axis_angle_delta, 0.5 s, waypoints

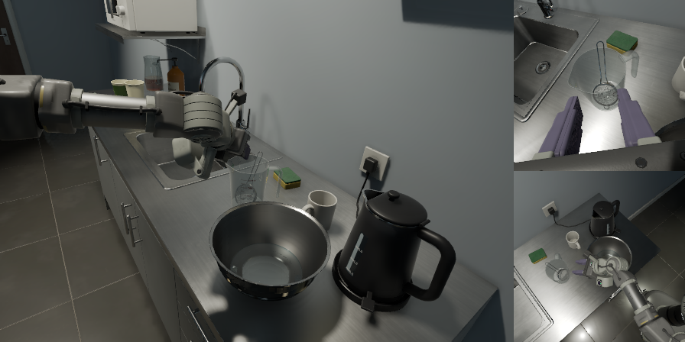R 727 -142 244, 78 -11 -62, -17 -98 -4, 42. Camera 82 -282 566, 86 11 -49, 17 -98 6

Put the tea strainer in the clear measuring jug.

done
